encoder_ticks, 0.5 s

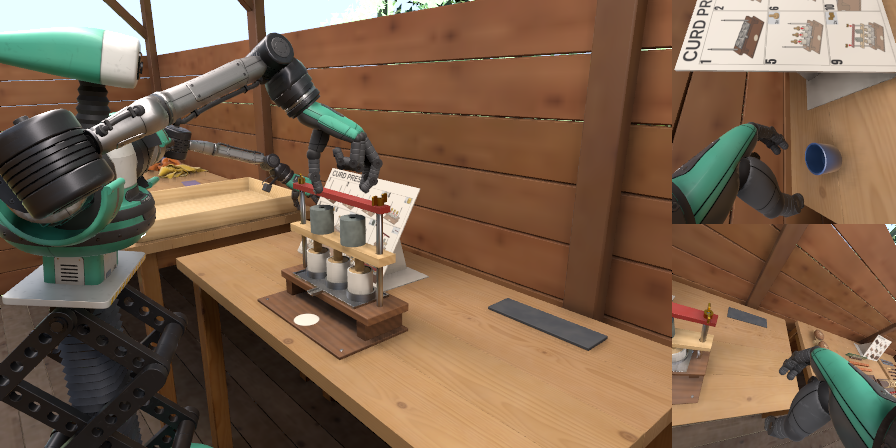R joints 131 66 -97 110 -95 81 -135, 510 -259 388, 0 0 -100, 100 -1 0, 60, tips 15 9 124, 23 84 125, 6 84 125, -10 40 66, -21 39 59. L joints 75 87 -86 67 115 -28 -68, 500 685 107, 20 45 -87, -91 40 0, 65, tips 15 -7 124, 24 -87 125, 6 -87 125, -10 -40 66, -21 -39 59. Torso joints 238. Base. Camera 419 -1037 553, 10 95 -28, 99 -11 -3
3540,2804,946,3298,967,2970,507,60,15,9,124,23,84,125,6,84,125,-10,40,66,-21,39,59,2896,3042,1070,2815,3351,1733,1279,65,15,-7,124,24,-87,125,6,-87,125,-10,-40,66,-21,-39,59,238,0,0,2048

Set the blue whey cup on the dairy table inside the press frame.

3540,2803,946,3297,967,2970,507,60,15,9,124,23,84,125,6,84,125,-10,40,66,-21,39,59,2849,3008,1055,2798,3393,1794,1253,64,15,-7,124,24,-87,126,6,-87,125,-10,-40,65,-21,-38,59,238,0,0,2048
